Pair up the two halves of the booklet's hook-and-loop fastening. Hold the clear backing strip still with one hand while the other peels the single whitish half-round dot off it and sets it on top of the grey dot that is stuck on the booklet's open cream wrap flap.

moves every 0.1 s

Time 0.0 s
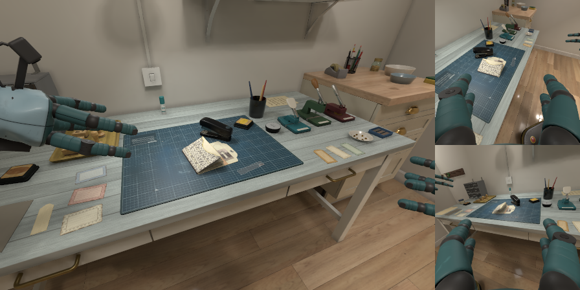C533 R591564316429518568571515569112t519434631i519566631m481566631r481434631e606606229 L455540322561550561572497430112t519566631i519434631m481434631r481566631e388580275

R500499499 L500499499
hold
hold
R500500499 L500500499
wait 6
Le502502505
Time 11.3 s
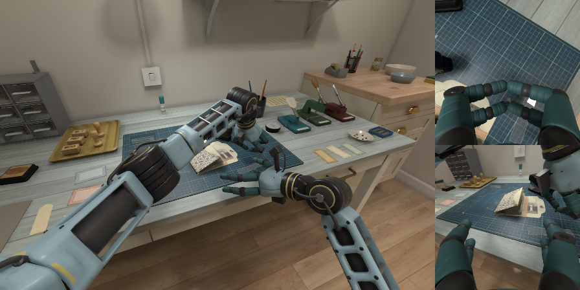C533 R520592351433534566573510568112t519434631i519566631m481566631r481434631e576610251 L529598397523590536584500445000t519506608i519493609m481492609r481509609e467565320

R533486465 L470497522504477498500
R532486466 L470499521504477498500
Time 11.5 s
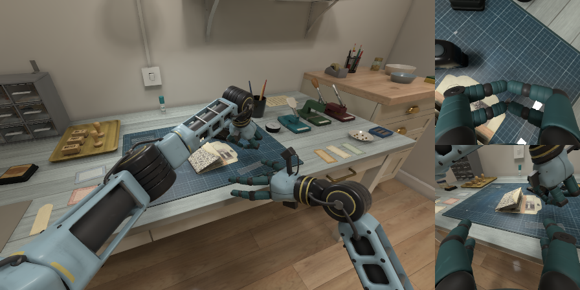C533 R524590348433534566573510568112t519434631i519566631m481566631r481434631e580612248 L525598400521590539588500453000t519506608i519493609m481492609r481509609e465565321

R528488471 L472501520503477499500
R522491476e513503486 L474503517503477500500
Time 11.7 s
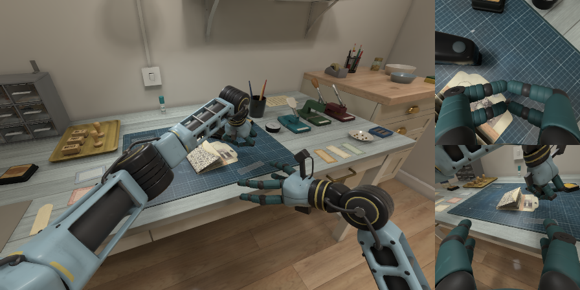C533 R530588342433534566573510568112t519434631i519566631m481566631r481434631e584612245 L520598404515588544595500467000t519506608i519493609m481492609r481509609e464564321

R514494485 L480504513502480500500
L485505509502484500500
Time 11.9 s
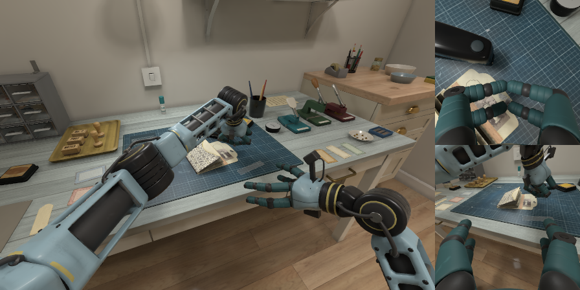C533 R532587339433534566572510568112t519434631i519566631m481566631r481434631e585613243 L516599407510588546598500479000t519506608i519493609m481492609r481509609e465564321

R503498496 L491503505501490500500
hold
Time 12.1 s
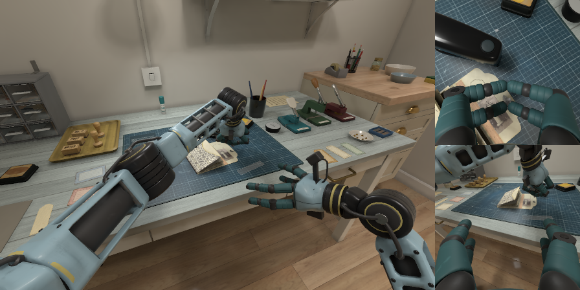C533 R533586338433534566572510568112t519434631i519566631m481566631r481434631e586613242 L514599408508588547599500484000t519506608i519493609m481492609r481509609e465564321

hold
hold
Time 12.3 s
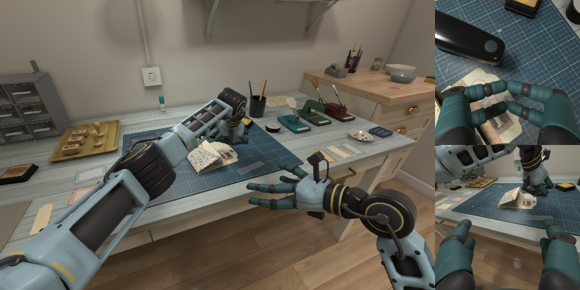C533 R533586338433535566572510568112t519434631i519566631m481566631r481434631e586613242 L514600408506588548599500487000t519506608i519493609m481492609r481509609e466564321

hold
L501499496
L502499493
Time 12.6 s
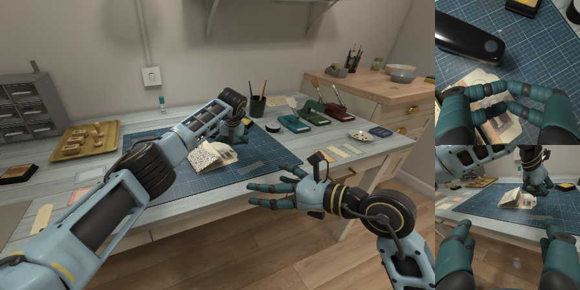C533 R533586338433535566572510568112t519434631i519566631m481566631r481434631e586613242 L514600408506588548599500487000t519506608i519493609m481492609r481509609e466564321

L502499491
L502500491
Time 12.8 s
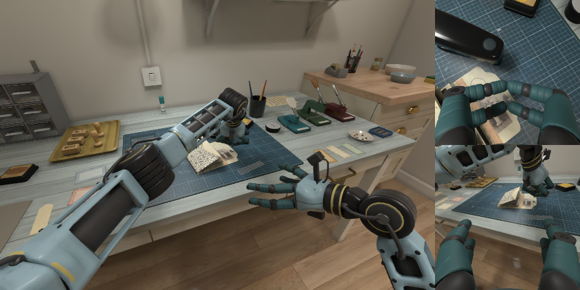C533 R533586338433535566572510568112t519434631i519566631m481566631r481434631e586613242 L514599407506587548599500487000t519506608i519493609m481492609r481509609e465564321

L501501493
hold
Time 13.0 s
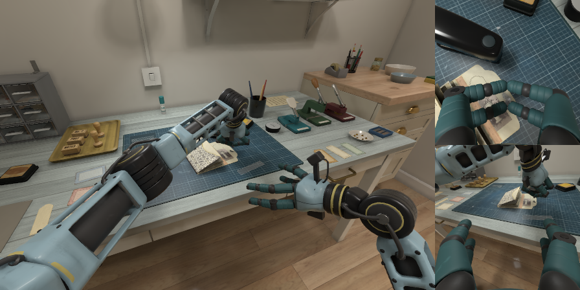C533 R533586338433535566572510568112t519434631i519566631m481566631r481434631e586613242 L514600406506587548599500487000t519506608i519493609m481492609r481509609e464565321

hold
hold
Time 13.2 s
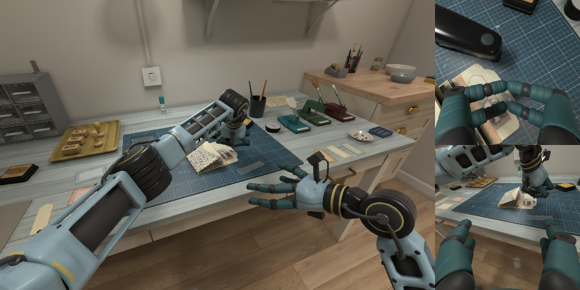C533 R533586338433535566572510568112t519434631i519566631m481566631r481434631e586613242 L515600406506588548599500487000t519506608i519493609m481492609r481509609e463565321

hold
L499502500
L499505501
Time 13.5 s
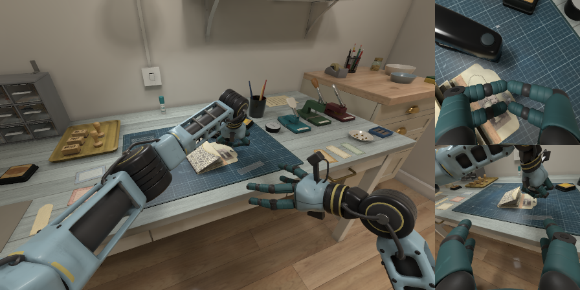C533 R533586338433535566572510568112t519434631i519566631m481566631r481434631e586613242 L514600406506588548599500487000t519506608i519493609m481492609r481509609e463565321

L498511503
L497514504
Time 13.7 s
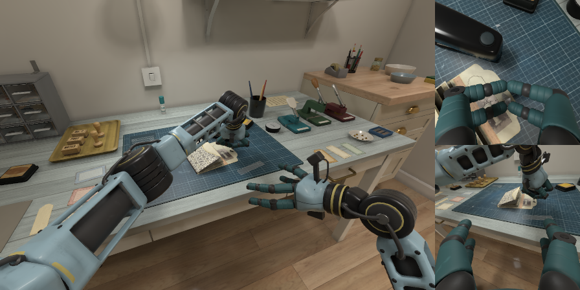C533 R533586338433535566572510568112t519434631i519566631m481566631r481434631e586613242 L514602407506588548599500487000t519506608i519493609m481492609r481509609e464566321

L498514504
L498512503
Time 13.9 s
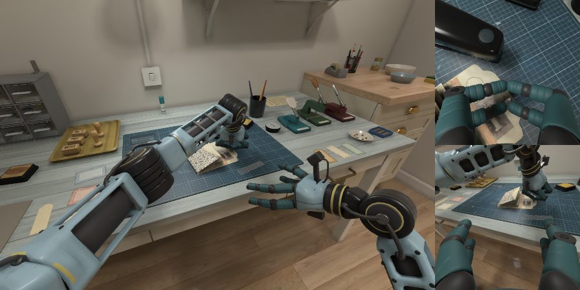C533 R533586338433535566572510568112t519434631i519566631m481566631r481434631e586613242 L514604408506588548599500487000t519506608i519493609m481492609r481509609e464566321

L499509501
L499506500
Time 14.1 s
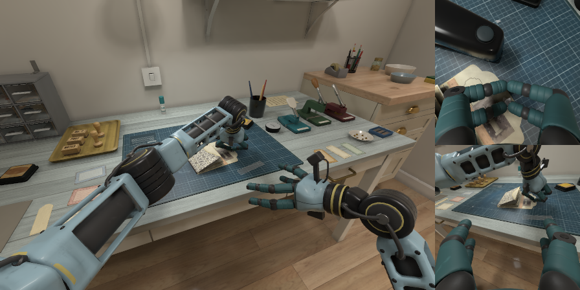C533 R533586338433535566572510568112t519434631i519566631m481566631r481434631e586613242 L514606408506588548599500487000t519506608i519493609m481492609r481509609e465567321

hold
hold
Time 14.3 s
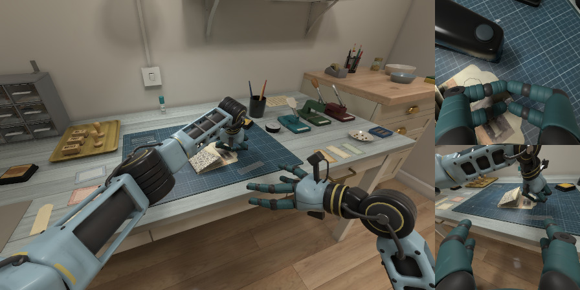C533 R533586338433535566572510568112t519434631i519566631m481566631r481434631e586613242 L514606408506588548599500487000t519506608i519493609m481492609r481509609e465567321

hold
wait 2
L499501498i500501499m500501499r500498499
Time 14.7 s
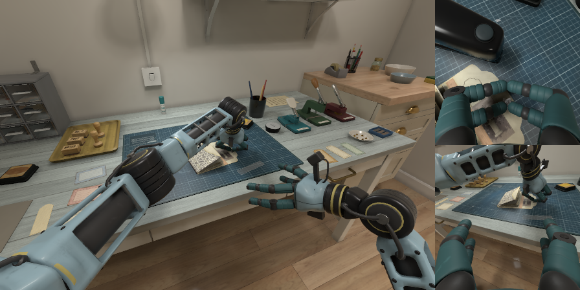C533 R533586338433535566572510568112t519434631i519566631m481566631r481434631e586613242 L514606408506588548599500487000t519506608i519493609m481492609r481509609e465567321

L499502498t500503501i500498500m500499500r500501500
Lt500507500i500495500m500496500r500504500
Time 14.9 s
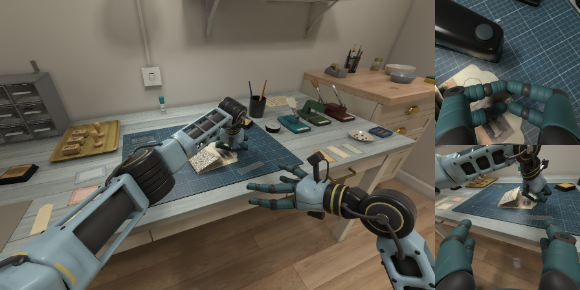C533 R533586338433535566572510568112t519434631i519566631m481566631r481434631e586613242 L514606408506588548599500487000t519507609i519492609m481491608r481508609e465567321

L499502499t500507500i500494500m500495500r500505500
Lt500505500m500495501r500506501
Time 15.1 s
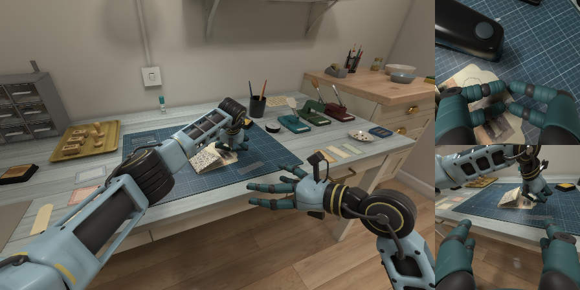C533 R533586338433535566572510568112t519434631i519566631m481566631r481434631e586613242 L514607408506588548599500487007t519512609i519489609m481489608r481510607e465567321

L500500499r500506502
L500496499m500497501
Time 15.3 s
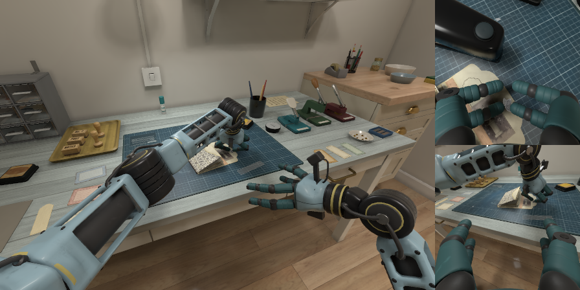C533 R533586338433534566572510568112t519434631i519566631m481566631r481434631e586613243 L514607408506588548599500487011t519514609i519487609m481488608r481512607e465567321

L501492499r500505502
L505491499m500497501r500502501
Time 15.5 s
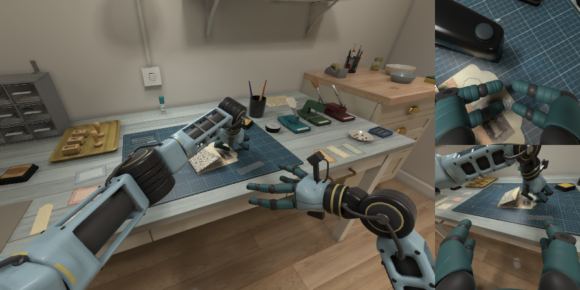C533 R533586338433535566572510568112t519434631i519566631m481566631r481434631e586613242 L514606408506588548599500487011t519514609i519486609m481486609r481515609e465567321

L510493499m500500501r500499500
L510498499501500500500m500501500
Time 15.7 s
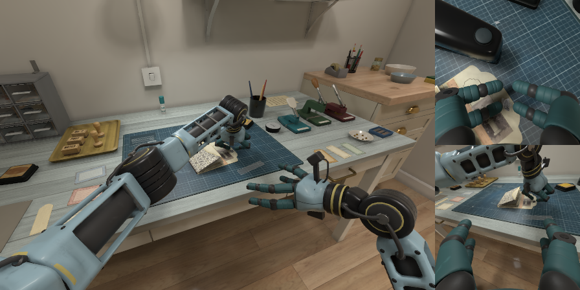C533 R533586338433535566572510568112t519434631i519566631m481566631r481434631e586613242 L514605408506588548599500487011t519514609i519486609m481485609r481516609e467566320

L507501499r500498500
L503503499
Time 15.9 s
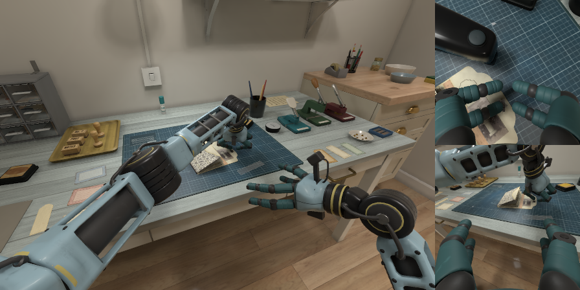C533 R533586338433534566572510568112t519434631i519566631m481566631r481434631e586613242 L516605408506587548599500487011t519514609i519486609m481486609r481515609e469565320

L500504498
hold
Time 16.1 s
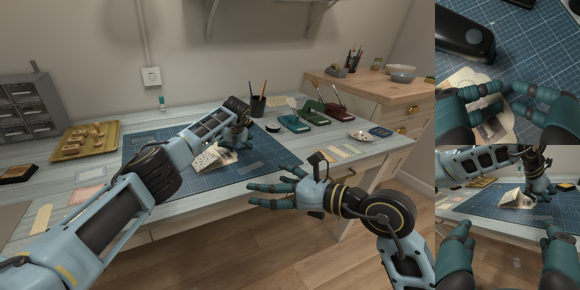C533 R533586338433535566572510568112t519434631i519566631m481566631r481434631e586613242 L517606409506587548599500487011t519514609i519486609m481486609r481514609e469565320

L499501498
L499497499
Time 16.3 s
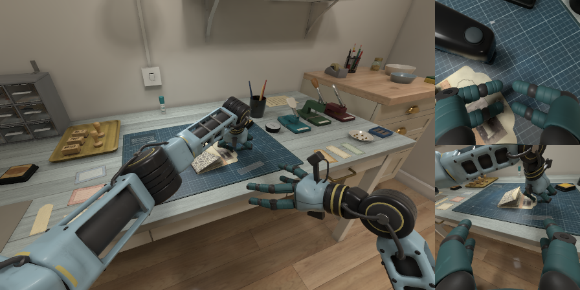C533 R533586338433534566572510568112t519434631i519566631m481566631r481434631e586613242 L517606408506587548599500487011t519514609i519486609m481487608r481514609e469566320

L499493499
L500489499m500499501
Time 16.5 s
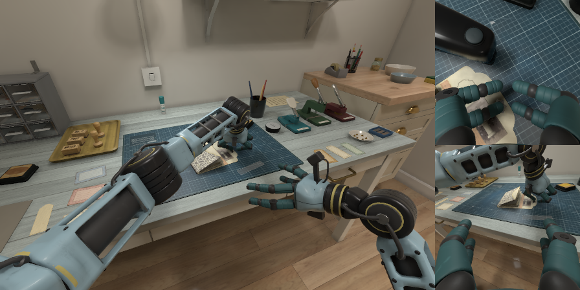C533 R533586338433535566572510568112t519434631i519566631m481566631r481434631e586613242 L517605409506587548599500487011t519514609i519486609m481487609r481514609e469565320

L499486498
L499489498
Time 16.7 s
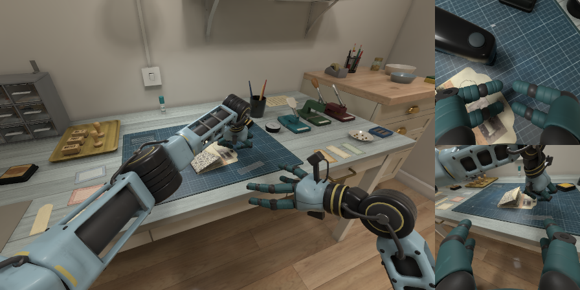C533 R533586338433535566572510568112t519434631i519566631m481566631r481434631e586613242 L517604409506587548599500487011t519514609i519486609m481486609r481514609e469564320

hold
hold
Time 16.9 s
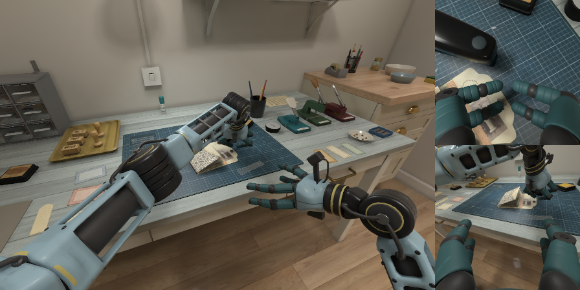C533 R533586338433534566572510568112t519434631i519566631m481566631r481434631e586613242 L517602409506587548599500487011t519514609i519486609m481486609r481514609e469564320

L500498498
hold
hold
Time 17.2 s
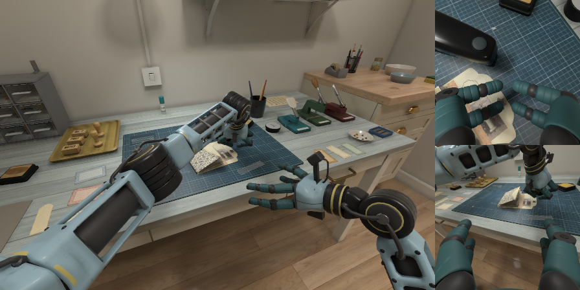C533 R533586338433535566572510568112t519434631i519566631m481566631r481434631e586613242 L517602408506587548599500487011t519514609i519486609m481486609r481514609e469564320

hold
L499492498501500499500t500506500i500494500m500494500r500506500
L499484497502500499500t500515504i500485504m500485504r500515504
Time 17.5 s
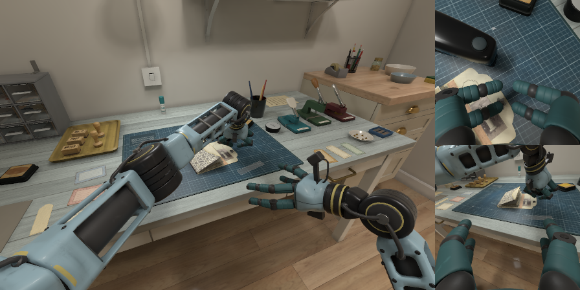C533 R533586338433535566572510568112t519434631i519566631m481566631r481434631e586613242 L517602408506587548599500487014t519515609i519485609m481485609r481515609e469563320

L498473496504500498500t500519509i500478510m500479510r500522510e491500504
L497464493505500498500t500515508m500483509
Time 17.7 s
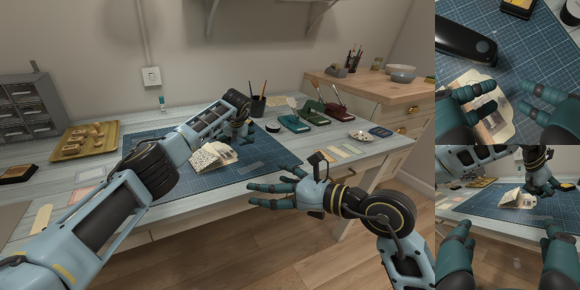C533 R533586338433535566572510568112t519434631i519566631m481566631r481434631e586613242 L517599408506587549599500487030t519524612i519478611m481477612r481523611e467563320

L494457487507500497500t500509505
L490454480508500496500t500504502
